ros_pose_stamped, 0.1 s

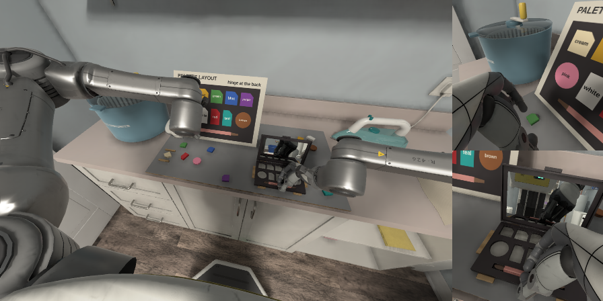R 463 -123 21, -13 45 -88, 98 -6 -18, 0, tips 18 41 123, 19 59 124, 7 48 70, -11 45 62. L 555 250 128, 45 -12 -88, -26 -97 0, 23, tips 15 -23 122, 17 -78 124, 7 -47 80, -11 -43 71. Base. Head 11 47. Camera 134 15 524, 67 13 -73, 19 -98 0
right_pose: {position: {x: 0.4628, y: -0.1234, z: 0.0212}, orientation: {x: -0.721, y: -0.650, z: -0.105, w: 0.217}}
right_gripper: {position: 0.0000}
right_thumb: {thumb_x: 0.0179, thumb_y: 0.0407, thumb_z: 0.1233}
right_index: {index_x: 0.0194, index_y: 0.0585, index_z: 0.1239}
right_middle: {middle_x: 0.0072, middle_y: 0.0477, middle_z: 0.0704}
right_ring: {ring_x: -0.0109, ring_y: 0.0453, ring_z: 0.0625}
left_pose: {position: {x: 0.5551, y: 0.2496, z: 0.1284}, orientation: {x: 0.962, y: -0.127, z: 0.239, w: 0.031}}
left_gripper: {position: 0.0233}
left_thumb: {thumb_x: 0.0151, thumb_y: -0.0229, thumb_z: 0.1223}
left_index: {index_x: 0.0171, index_y: -0.0780, index_z: 0.1238}
left_middle: {middle_x: 0.0065, middle_y: -0.0467, middle_z: 0.0804}
left_ring: {ring_x: -0.0110, ring_y: -0.0429, ring_z: 0.0711}
base: {forward: 0.0000, left: 0.0000, turn_left: 0.000}
head: {pan: 0.195, tilt: 0.817}

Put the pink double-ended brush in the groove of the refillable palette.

right_pose: {position: {x: 0.4615, y: -0.1234, z: 0.0192}, orientation: {x: -0.718, y: -0.658, z: -0.142, w: 0.180}}
right_thumb: {thumb_x: 0.0181, thumb_y: 0.0453, thumb_z: 0.1218}
right_index: {index_x: 0.0194, index_y: 0.0553, index_z: 0.1222}
right_middle: {middle_x: 0.0072, middle_y: 0.0477, middle_z: 0.0724}
right_ring: {ring_x: -0.0109, ring_y: 0.0453, ring_z: 0.0637}
left_pose: {position: {x: 0.5554, y: 0.2496, z: 0.1281}, orientation: {x: 0.962, y: -0.127, z: 0.239, w: 0.031}}
left_gripper: {position: 0.0236}
left_thumb: {thumb_x: 0.0150, thumb_y: -0.0222, thumb_z: 0.1222}
left_index: {index_x: 0.0171, index_y: -0.0779, index_z: 0.1238}
left_middle: {middle_x: 0.0065, middle_y: -0.0466, middle_z: 0.0804}
left_ring: {ring_x: -0.0110, ring_y: -0.0430, ring_z: 0.0710}
